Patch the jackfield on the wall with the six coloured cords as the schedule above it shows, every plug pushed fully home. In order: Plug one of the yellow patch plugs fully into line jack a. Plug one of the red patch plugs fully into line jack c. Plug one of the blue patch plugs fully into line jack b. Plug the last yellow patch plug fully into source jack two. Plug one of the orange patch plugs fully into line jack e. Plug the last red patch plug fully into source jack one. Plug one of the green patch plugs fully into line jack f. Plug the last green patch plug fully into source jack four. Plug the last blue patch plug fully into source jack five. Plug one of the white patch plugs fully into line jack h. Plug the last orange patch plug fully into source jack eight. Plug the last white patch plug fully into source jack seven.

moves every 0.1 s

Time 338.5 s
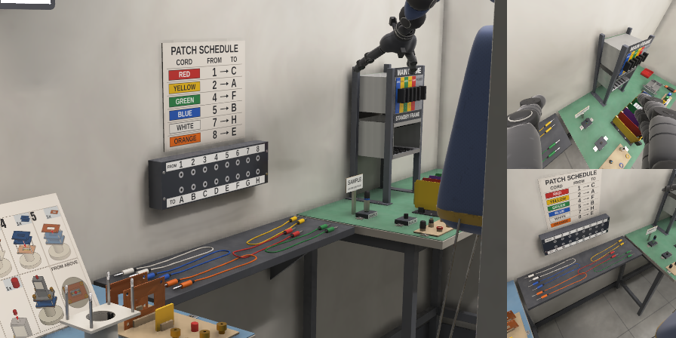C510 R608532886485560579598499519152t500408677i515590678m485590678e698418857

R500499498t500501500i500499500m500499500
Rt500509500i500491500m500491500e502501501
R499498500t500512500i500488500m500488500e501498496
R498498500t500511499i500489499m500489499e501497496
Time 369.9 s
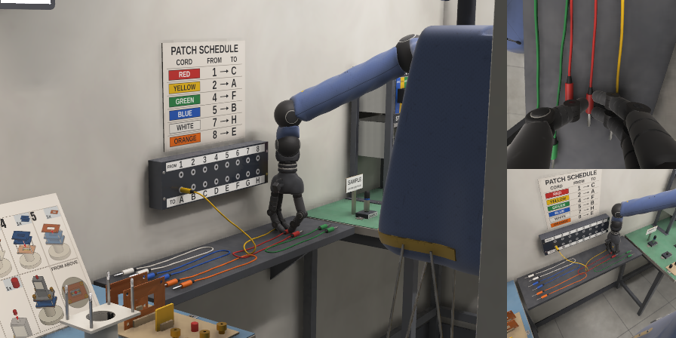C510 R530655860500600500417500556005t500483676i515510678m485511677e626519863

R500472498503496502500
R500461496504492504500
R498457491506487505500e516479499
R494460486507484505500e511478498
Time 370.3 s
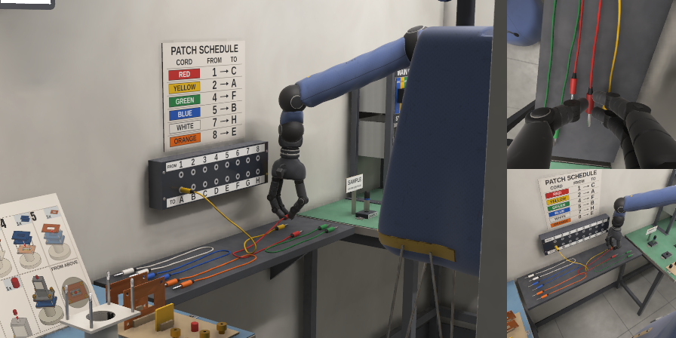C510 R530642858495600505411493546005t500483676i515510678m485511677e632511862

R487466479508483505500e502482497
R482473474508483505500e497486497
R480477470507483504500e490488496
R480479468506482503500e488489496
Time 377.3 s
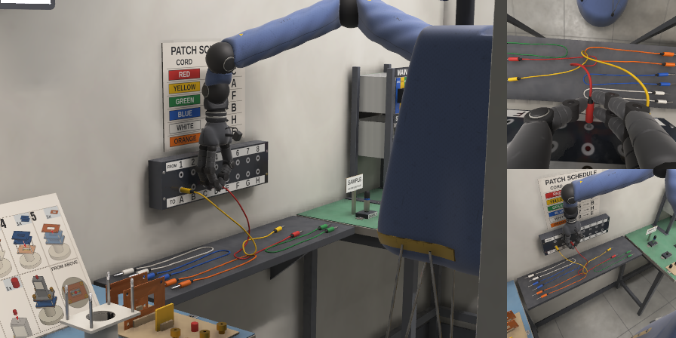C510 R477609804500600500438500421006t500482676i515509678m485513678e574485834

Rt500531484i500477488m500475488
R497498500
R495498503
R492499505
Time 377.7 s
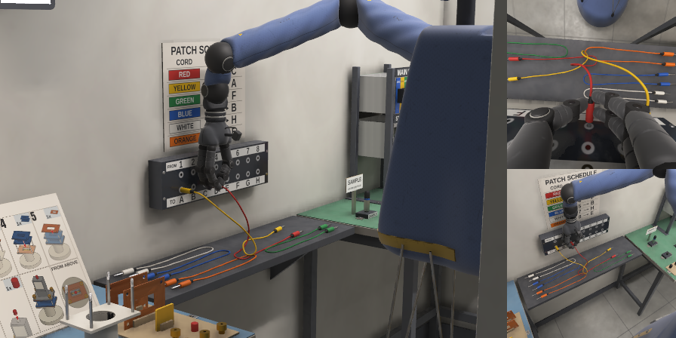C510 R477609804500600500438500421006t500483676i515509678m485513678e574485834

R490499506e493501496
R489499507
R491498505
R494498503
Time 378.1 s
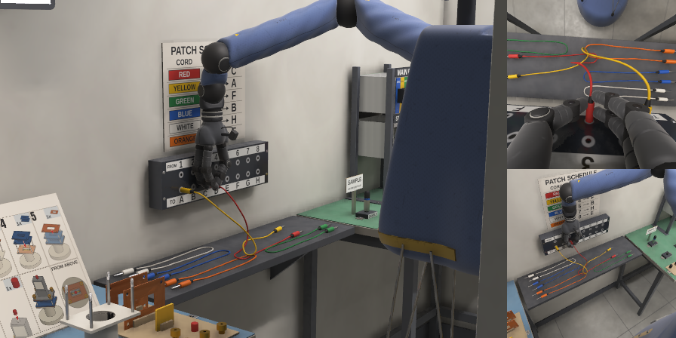C510 R475609806501600500438500421006t500483676i515509678m485513678e572485833

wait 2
R495499502t500527486i500480489m500478489
R496499501t500515493i500492495m500490495
R497499501t500500499i500507499m500503499
R498499500t500495501i500511501m500508501
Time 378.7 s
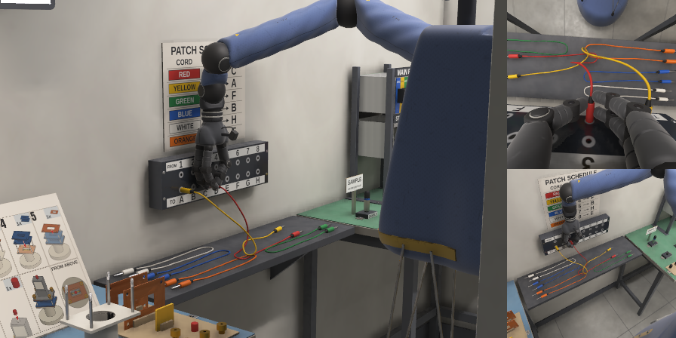C510 R475609806501600500438500422008t500483676i515511677m485514678e572485833

R499498498t500494501i500512501m500508500
R503497495t500494501i500508501
R506493494t500498500i500503500m500502500
R508488492500499501500
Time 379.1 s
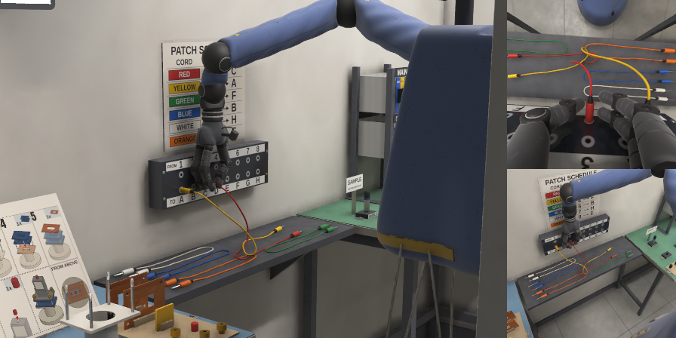C510 R475609805500600500438500421023t500476677i515522678m485522678e573484833

R510481485501495502500t500501500i500499500
R511477477503491504500
R505480470504488507500e508483496
R497486465505485508500
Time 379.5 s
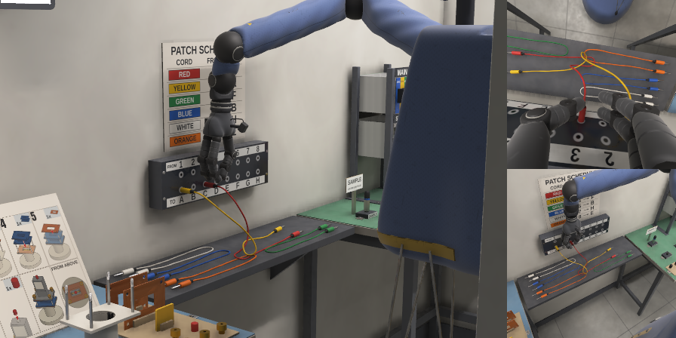C510 R478601797493600504448499415022t500477676i515521678m485521678e578477833

R489493464505483508500
R484497463505482507500
R483499465505482506500e485496488
R484499465504482505500e484496486
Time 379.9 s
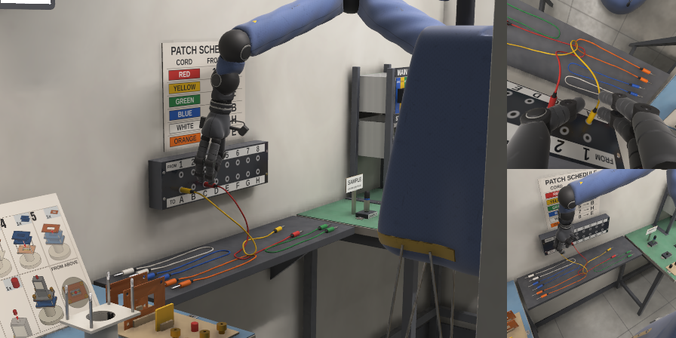C510 R472599782482598508472502404021t500477676i515521678m485521678e573474827

R484499466504482504500e483498486
R484501464504481503500e480499484
R484503465504481502500e478500482
R483506466503481500500e477503482
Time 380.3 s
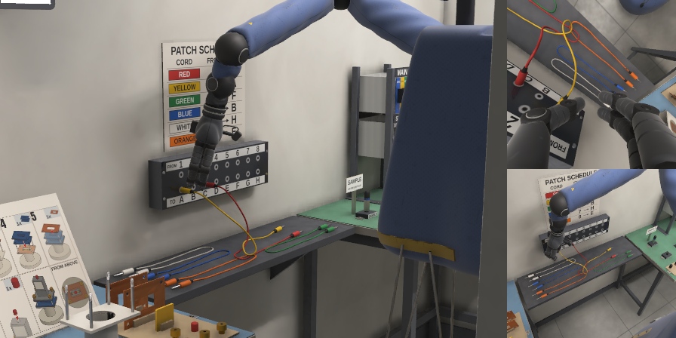C510 R465600768476597508499508400021t500477676i515521678m485521678e564472820

R483509467503481499500e476505481
R484512468503481500500e476506481
R486515469504481500500
R486518470504481499500
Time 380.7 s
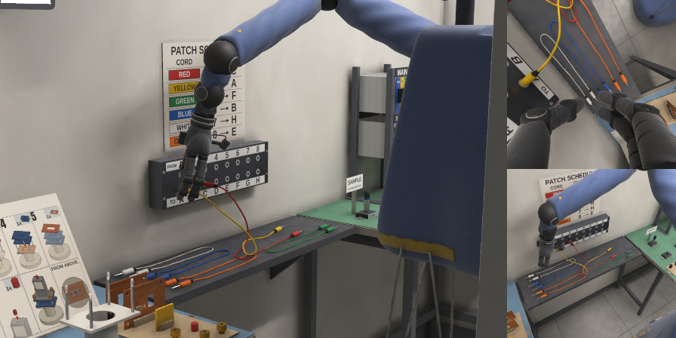C510 R458605755475597506527513405021t500477676i515521678m485521678e554473810

R486521472504481499500
R487524473504481498500
R489526476504482497500
R490528477505482497500e474513473
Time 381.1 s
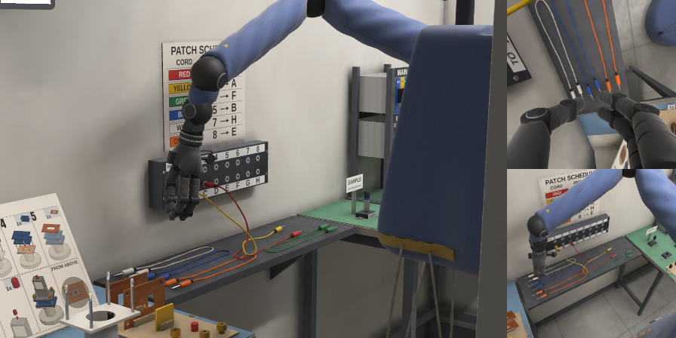C510 R452616744477597505553517417021t500477676i515521678m485521678e543479801

R490529479506482497500
R491530481506482496500
R492529486507483496500
R494526491507484496500
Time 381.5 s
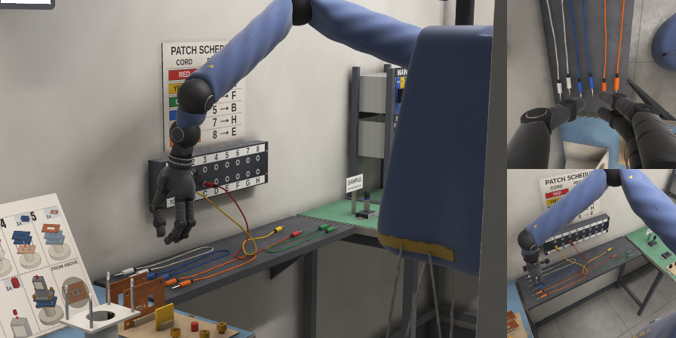C510 R448629737481598509574520435021t500477676i515521678m485521678e532484788

R497518495506486496500
R498510498505490498500e490503482
R500504500503495499500
hold
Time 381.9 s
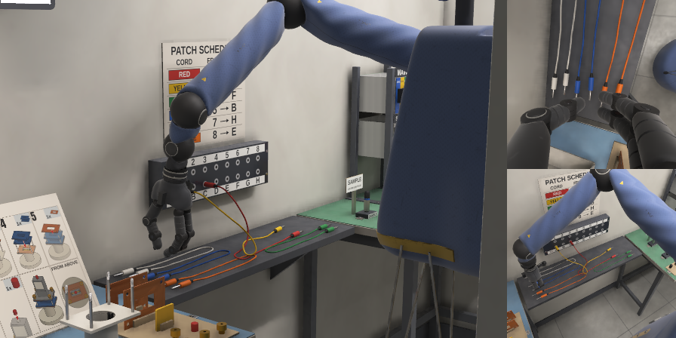C510 R447635736484598513583520449021t500477676i515521678m485521678e528485780

hold
R500499499
hold
hold
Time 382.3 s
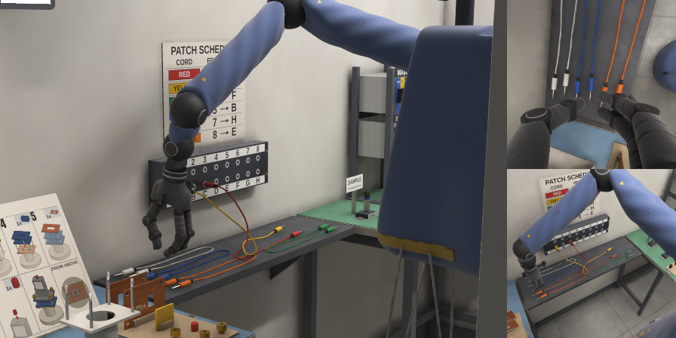C510 R447635736484598513583520449021t500477676i515521678m485521678e527485780

hold
hold
hold
R501499500
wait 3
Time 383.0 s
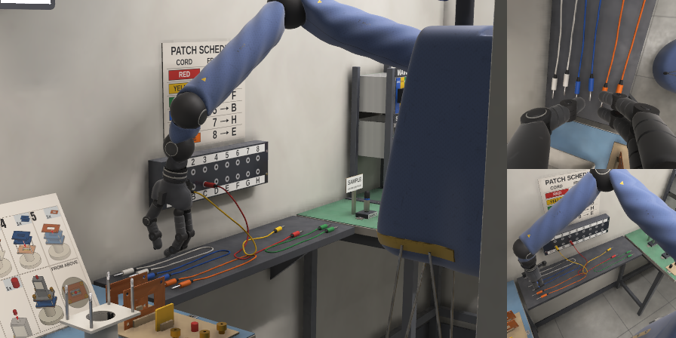C510 R447635736484598513583520449021t500477676i515521678m485521678e528485780

R498511504498500498500t500502500i500499500m500499500
R496523510496499495500t500505499i500496499m500496499e496532516
R496530513494499493500t500501500i500499500m500499500e495545522
R496531512494500493500t500499500e495543517
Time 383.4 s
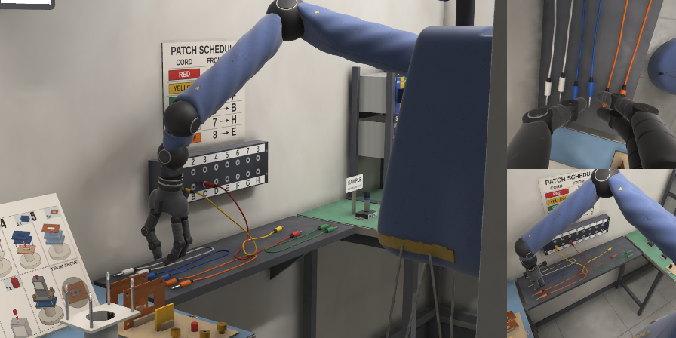C510 R446643740490599508585512448016t500480676i515519678m485519678e526496786

R497528509494500493500e494534507
R498522505495499494500i500501500e494526501
R499515502497499496500e496522502
R500511500e497523504
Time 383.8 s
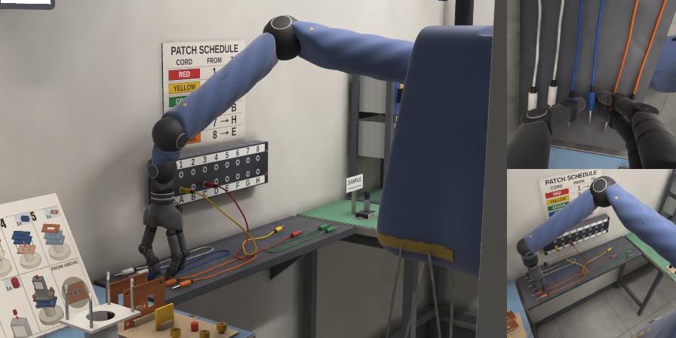C510 R445654743500600500586501449019t500478676i515520678m485520678e525507788

R500507500e499518505
R500505500e499516504
Rm500502501
Rt500499501
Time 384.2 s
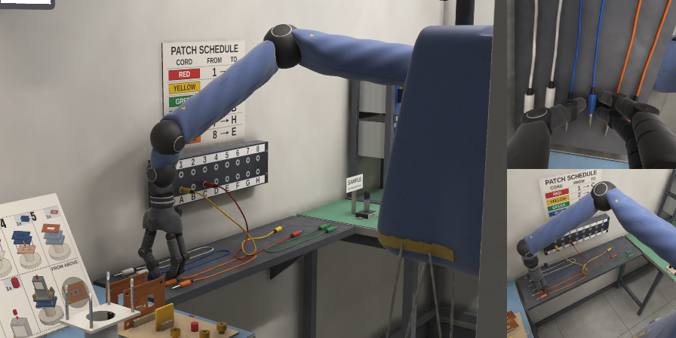C510 R444656743500600500586500449018t500479676i515520678m485519677e525512790

Rm500503501
Ri500500501
Rm500503501
R501503499t500498501
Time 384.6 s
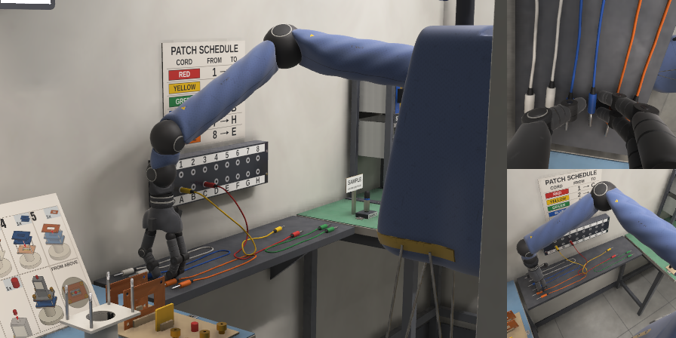C510 R444656743500600500586500449018t500479676i515520678m485519678e525512790

Rm500503501
Rt500504501i500495501m500497501
Ri500495500m500496500
Rt500505500m500495500
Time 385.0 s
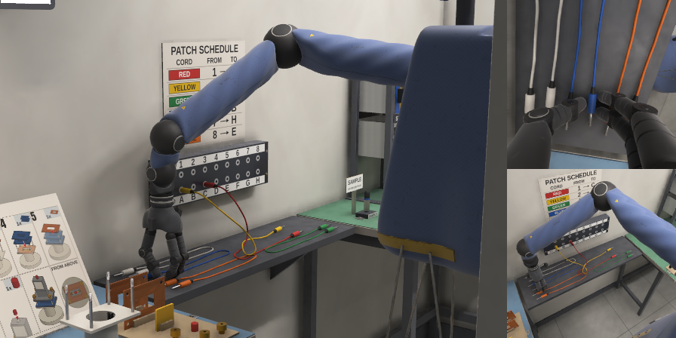C510 R444655743500600500586501449016t500480677i515519679m485518678e525512790

Rt500507499i500493499m500494499
Ri500494500m500495500
Rt500506500i500495500m500495500
Rt500504498i500498499m500499499
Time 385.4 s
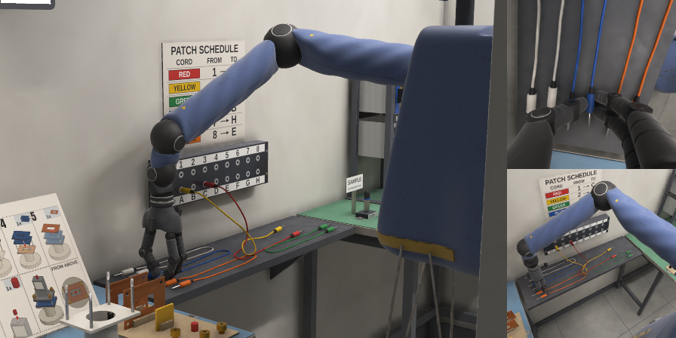C510 R444655743499600501586501449009t500482678i515513679m485513678e525512790

Rt500516492i500490495m500490495
Rt500528486i500481491m500482491
Rt500532483i500477489m500477489
Ri500477489
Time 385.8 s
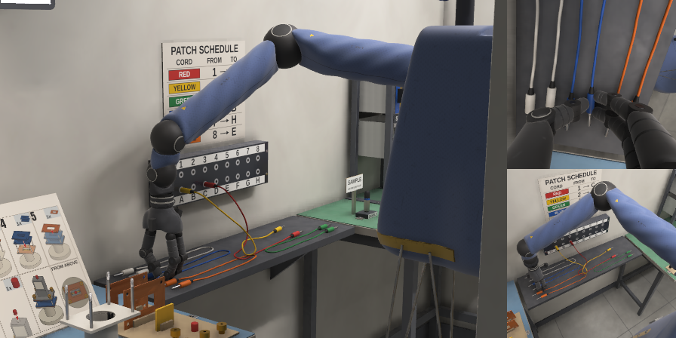C510 R444656743499600501586501449005t500485676i515512677m485512677e525512790

hold
hold
R501498499
R501492499500501500500
R501480499500504503500
